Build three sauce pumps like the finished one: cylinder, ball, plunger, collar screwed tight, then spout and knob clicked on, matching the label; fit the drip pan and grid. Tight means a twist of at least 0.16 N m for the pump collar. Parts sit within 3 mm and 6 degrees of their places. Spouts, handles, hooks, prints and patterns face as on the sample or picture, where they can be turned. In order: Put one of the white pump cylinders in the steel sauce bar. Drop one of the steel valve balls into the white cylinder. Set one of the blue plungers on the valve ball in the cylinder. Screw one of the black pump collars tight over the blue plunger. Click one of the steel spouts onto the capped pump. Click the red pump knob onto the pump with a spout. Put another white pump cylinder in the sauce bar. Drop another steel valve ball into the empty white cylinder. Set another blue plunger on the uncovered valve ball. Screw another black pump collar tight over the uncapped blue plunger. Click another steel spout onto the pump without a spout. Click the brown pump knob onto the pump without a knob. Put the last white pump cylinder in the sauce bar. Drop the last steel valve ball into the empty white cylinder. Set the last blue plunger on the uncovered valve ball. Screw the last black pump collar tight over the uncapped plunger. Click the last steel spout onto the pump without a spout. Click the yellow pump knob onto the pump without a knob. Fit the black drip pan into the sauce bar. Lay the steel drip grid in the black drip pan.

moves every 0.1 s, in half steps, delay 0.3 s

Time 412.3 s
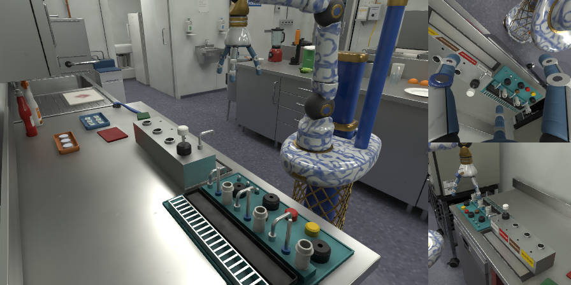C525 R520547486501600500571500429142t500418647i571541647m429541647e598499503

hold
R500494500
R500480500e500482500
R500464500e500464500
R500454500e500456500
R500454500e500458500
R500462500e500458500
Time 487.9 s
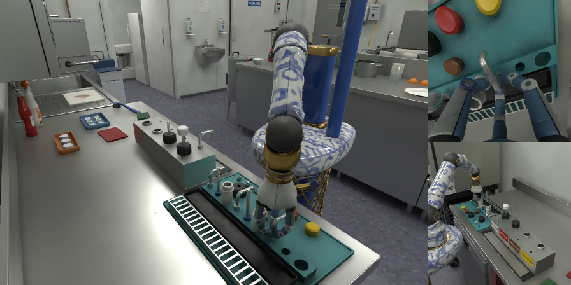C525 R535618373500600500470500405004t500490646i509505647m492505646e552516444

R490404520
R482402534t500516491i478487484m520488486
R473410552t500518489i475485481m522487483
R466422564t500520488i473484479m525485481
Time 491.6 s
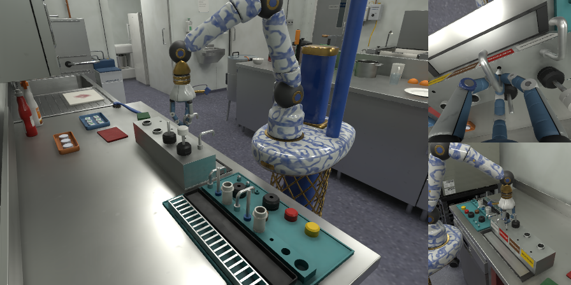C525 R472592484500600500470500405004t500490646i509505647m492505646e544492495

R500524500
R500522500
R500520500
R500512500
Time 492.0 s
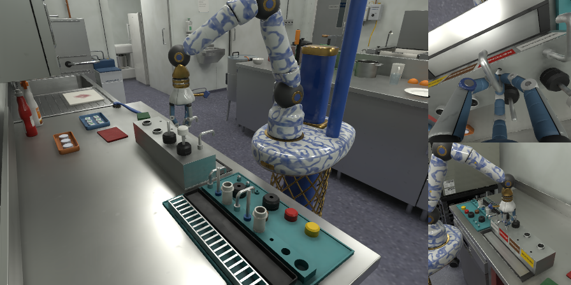C525 R471596484501600498470498405004t500490646i509505647m492505646e541493495

hold
Rt501517490i478486484m520489486
Rt501519489i476485482m523488484
R500502500t501520487i474484479m525486481
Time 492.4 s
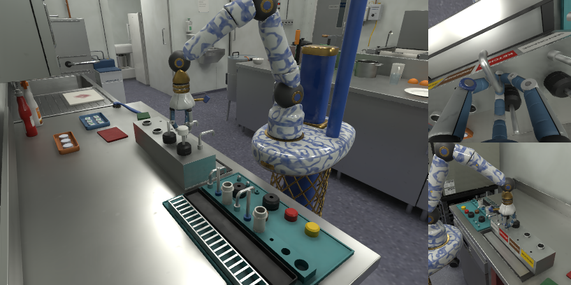C525 R472600484501600498470498405004t500490646i509505647m492505646e540493494

R500510500t501520487
R500520500t501520487
R500528500t501520488
R499532502
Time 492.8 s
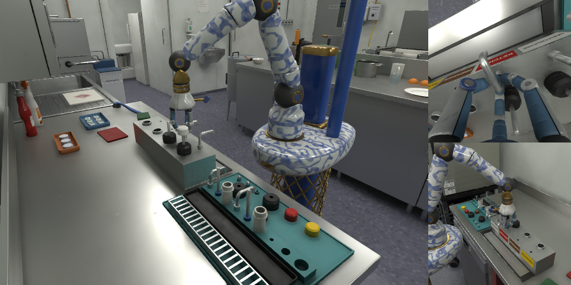C525 R471600484501600498470498405003t500490646i509505647m492505646e540493494

R499534502
hold
hold
hold
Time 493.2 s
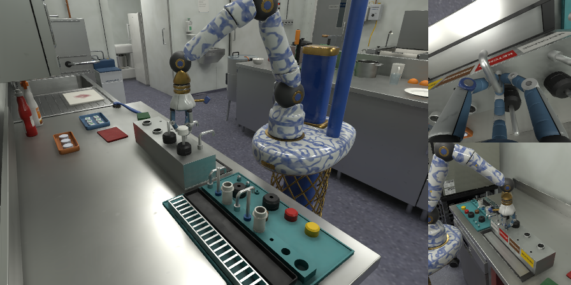C525 R471600484500600497470497405004t500490646i509505646m492504645e539494494

R502520501
R502508501
R502498501
R500490500
R500488500
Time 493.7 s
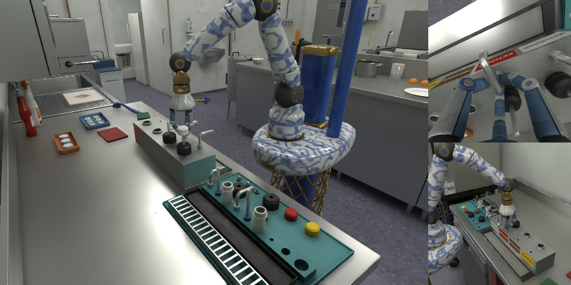C525 R471600484501600497470498405003t500490646i510505646m493504645e540494494

Rm525485481
hold
hold
R500494500
R500498500t500516491i479488486m519489486
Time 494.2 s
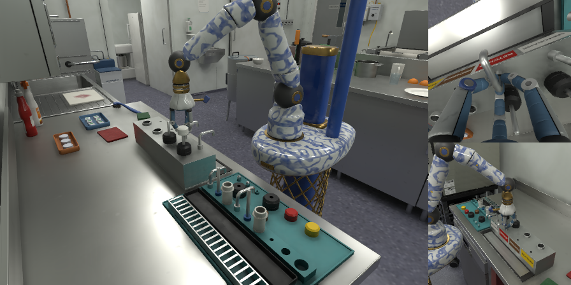C525 R471600484501600498470498405003t500489646i509505647m492504646e540494494

R502500501t500506497i492496496m507496496
Rt500499500i500501500m499500500
Rt500499500i501501500m499501500
R500500500t500498500i502501500m499501500
Rt500498499i502501499m499501499
Rt500494499i505503499m495503499
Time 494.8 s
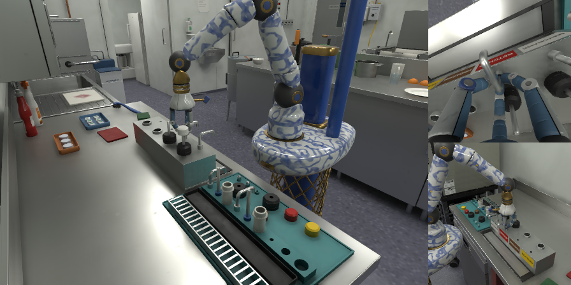C525 R471600484501600498470498405008t500487647i511506647m490506647e540493494

Rt500489500i509505500m489506500
Rt500486500i513507500m486508500
Rm489506501
Ri506504500
Rt500498500
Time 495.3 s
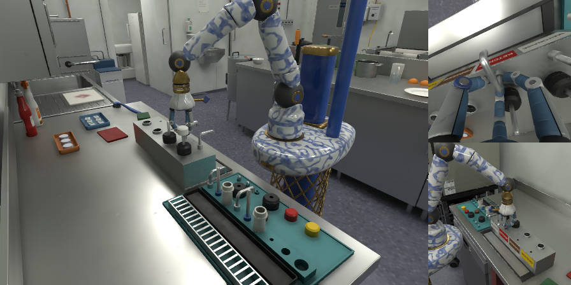C525 R471600484501600498470498405022t500480646i516509646m484509646e540494494

hold
hold
R500478500
R500454500t500497500i503502500m497502500
R502440501m496502500
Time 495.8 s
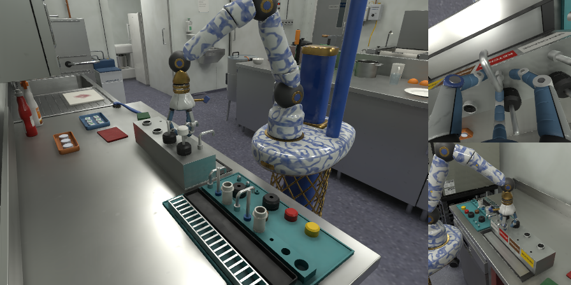C525 R471600484501600498470498405040t500471646i524514647m476514647e540494494

R503436499501498498500
R515434484501496498500i502501500
R531438465500496500500
R552460443500494500500
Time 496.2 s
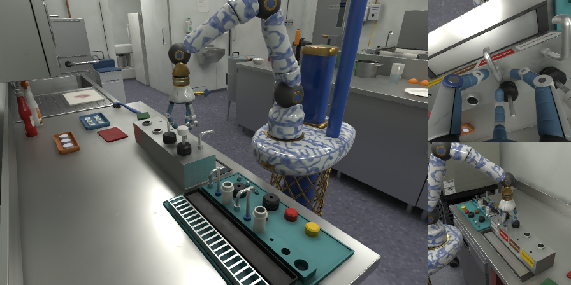C525 R472590484501600498470498405045t500469646i526516647m473515647e545491496

R567488428500492500500
R571510423500492500500
R571522423500492500500
R569528422501490498500
